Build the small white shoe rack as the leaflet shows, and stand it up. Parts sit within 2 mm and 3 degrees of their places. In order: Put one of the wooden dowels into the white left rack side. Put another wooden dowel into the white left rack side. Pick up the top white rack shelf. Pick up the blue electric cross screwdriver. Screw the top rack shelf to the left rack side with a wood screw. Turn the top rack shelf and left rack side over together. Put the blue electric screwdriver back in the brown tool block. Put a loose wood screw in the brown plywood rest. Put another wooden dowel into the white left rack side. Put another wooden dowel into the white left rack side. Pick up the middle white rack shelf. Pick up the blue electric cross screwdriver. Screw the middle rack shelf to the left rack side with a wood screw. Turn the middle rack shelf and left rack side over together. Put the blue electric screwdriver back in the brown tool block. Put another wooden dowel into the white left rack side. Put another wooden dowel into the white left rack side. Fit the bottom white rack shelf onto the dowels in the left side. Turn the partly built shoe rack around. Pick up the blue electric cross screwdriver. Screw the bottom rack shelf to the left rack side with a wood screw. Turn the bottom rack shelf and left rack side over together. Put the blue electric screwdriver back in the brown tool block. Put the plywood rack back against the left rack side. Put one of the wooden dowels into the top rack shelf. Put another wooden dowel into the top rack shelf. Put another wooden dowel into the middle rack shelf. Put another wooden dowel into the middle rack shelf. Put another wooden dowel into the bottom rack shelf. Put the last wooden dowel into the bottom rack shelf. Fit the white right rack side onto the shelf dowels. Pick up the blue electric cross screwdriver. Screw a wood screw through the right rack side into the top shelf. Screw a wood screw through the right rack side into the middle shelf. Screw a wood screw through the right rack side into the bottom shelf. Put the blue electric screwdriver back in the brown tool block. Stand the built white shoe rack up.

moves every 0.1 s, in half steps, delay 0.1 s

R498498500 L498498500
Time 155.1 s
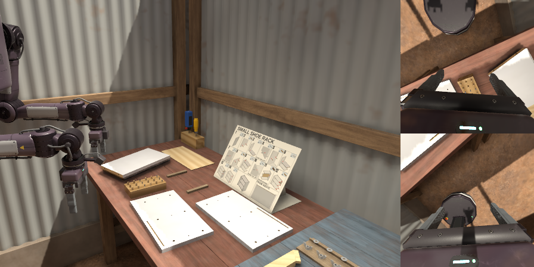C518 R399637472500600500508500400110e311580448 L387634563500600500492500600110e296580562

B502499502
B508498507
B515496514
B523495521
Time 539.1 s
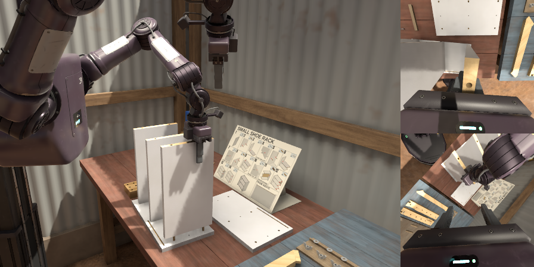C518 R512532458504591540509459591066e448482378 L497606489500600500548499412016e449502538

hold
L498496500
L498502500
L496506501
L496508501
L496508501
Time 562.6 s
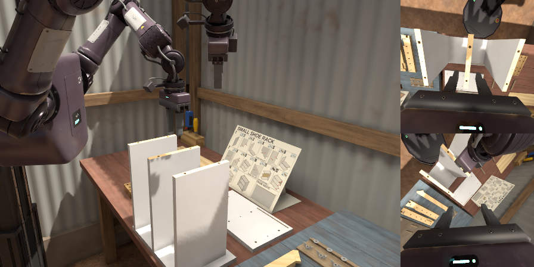C518 R511532458504591540509459591066e448482378 L479576477501600500441501581040e432481534

hold
hold
hold
L496500503
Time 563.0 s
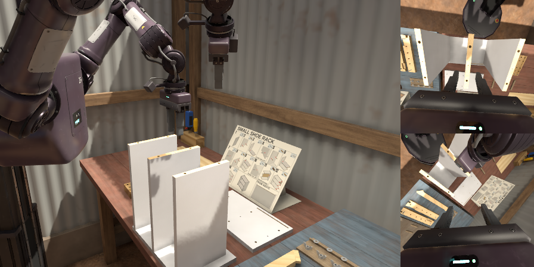C518 R512532458504591540509459591066e448482378 L480577477500600500441500581040e432481534

L499500506
hold
hold
L498500502
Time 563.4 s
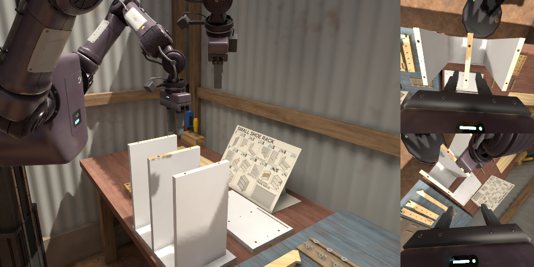C518 R512532458504591540509459591066e448482378 L480577478500600500441500581040e432481534

hold
hold
B500503500
B500508500
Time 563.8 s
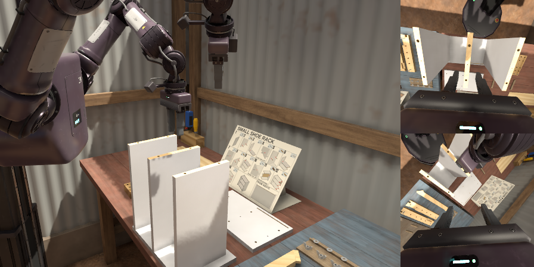C518 R512532458504591540509459591066e448482379 L480577478500600500441500581040e432481535

B501515500
B501522500
L497500508 B501529500
B501535500
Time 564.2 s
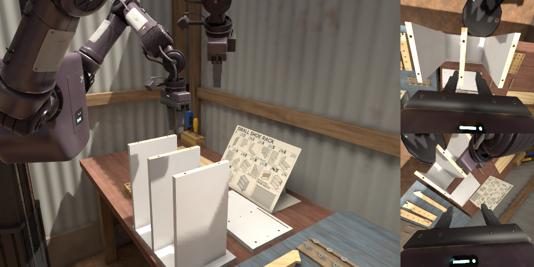C518 R511532464504591541509459591066e448482385 L479577485500600500441500581040e432481540

B502541500
B502546500
B502551500
B502554500
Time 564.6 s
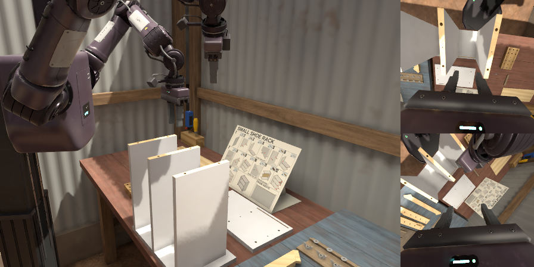C518 R509532484504591540509459591066e446482402 L478577504500600500441500581040e430481558

B502558500
B502561500
B502563499
B502564500
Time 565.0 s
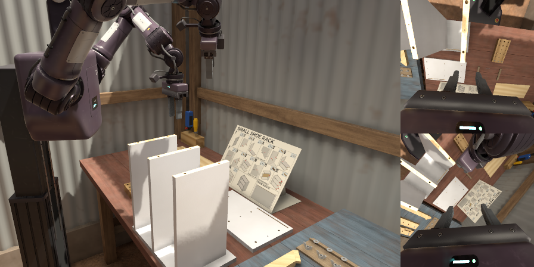C518 R506532513504591540509459591066e443482434 L475577533500600500441500581040e427481590

B502565500
B503565500
B503565500
B502563500
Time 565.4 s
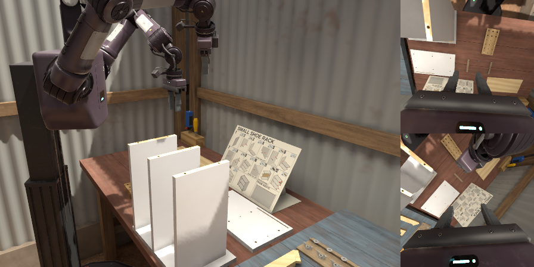C518 R504532542504591540509459591066e440482463 L472577562500600500441500581040e425481618

B502561499
B502558499
B502554500
B502549500
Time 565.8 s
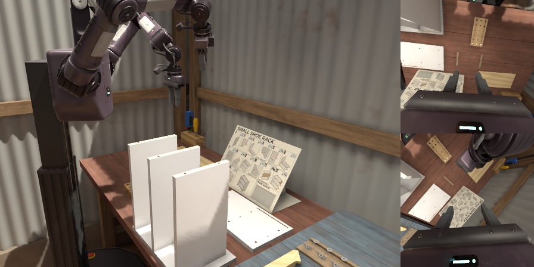C518 R502532565504591540509460591066e438482482 L470577585500600500441500581040e423481638

B502545500
B502540500
B501534500
B501527500
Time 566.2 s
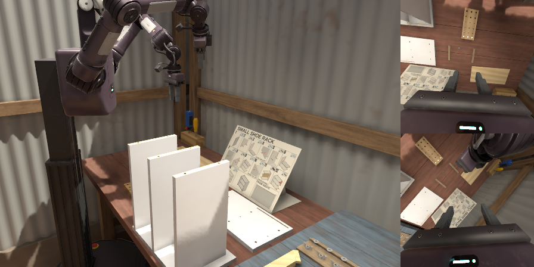C518 R500532586504592540509460591066e436482506 L468577606500600500441500581040e421481662

B501521500
B500515500
B500508500
hold
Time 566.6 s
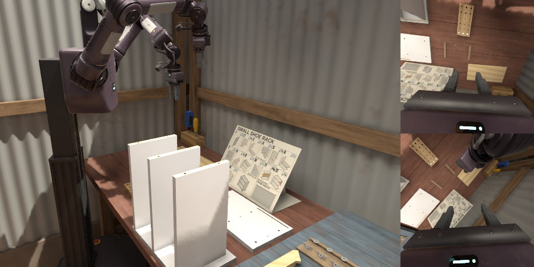C518 R499532592504592540509460591066e436482512 L467577612500600500441500581040e420481668

hold
hold
hold
hold
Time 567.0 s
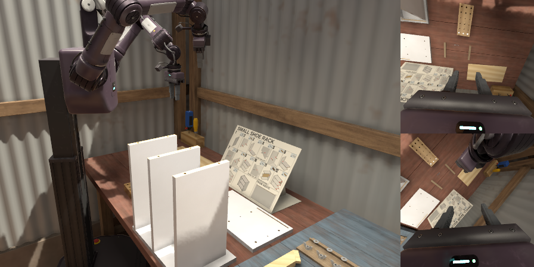C518 R499532591504591540509459591066e436482513 L468577612500600500441500581040e420481669

hold
L500490540500486500530
L505482578500474500500
L507484608500466500500
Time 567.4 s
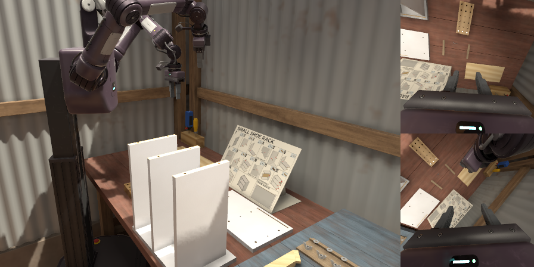C518 R499532591504591540509459591066e436482513 L468575620500600500434500575040e417481674

L507494626500462500500e468520573
L508498632500462500500e470532577
L510500632500462500500e469530565
L510504628502462500500
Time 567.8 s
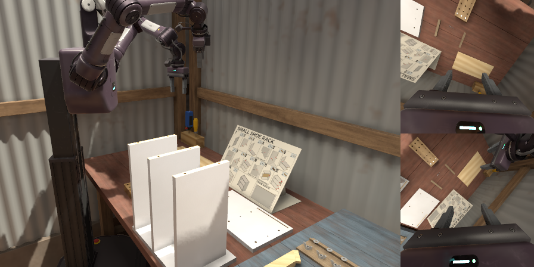C518 R499532592504591540509459591066e436482513 L471575648500600499415501553070e409487690

L509510626502460500500
L509520626502460500500
L509530626502462500500
L509540624502462500500e496546541
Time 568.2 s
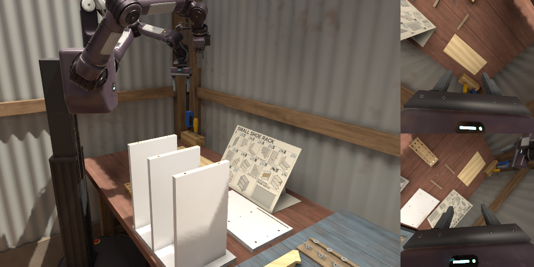C518 R499532592504591540509459591066e436482513 L473579676500600499403500526070e403494700

L511546622502460500500e501552538
L509550620502460500500e504552532
L509548620502460500500e508550527
L510548618502462500500e515548520
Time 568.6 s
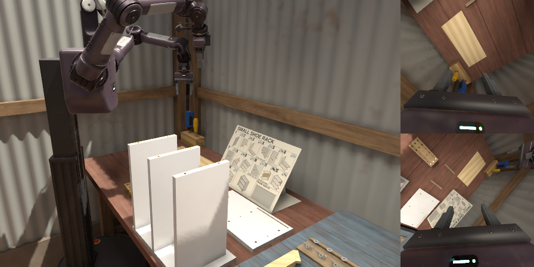C518 R499532592504591540509460591066e436482513 L475590703500600499400500496070e402505709

L510548618504462499500e522542511
L510548618504460499500
L510548618502460498500
L511550611502464498500e546548496
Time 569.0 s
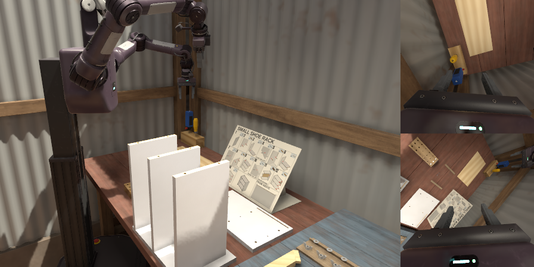C518 R499532592504591540509460591066e436482513 L477600726499600499405499470070e405512711

L510552600502466500500e553558491
L506556574502470500500
L506556544502476498500
L503550520502484498500
